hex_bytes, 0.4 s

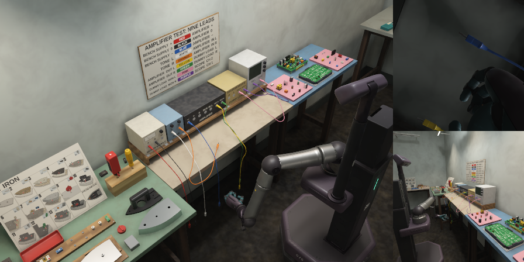R 127 1651 1328, 28 22 93, -96 0 29, 18, tips 17 24 107, 17 70 107, 7 44 74, -10 40 66, -22 39 60. Base. Camera 2113, -4 65 76, 100 6 0

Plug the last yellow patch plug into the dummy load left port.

7D07969FB5B57F975DCFB800800800800800800800800800800800800800800800800800800
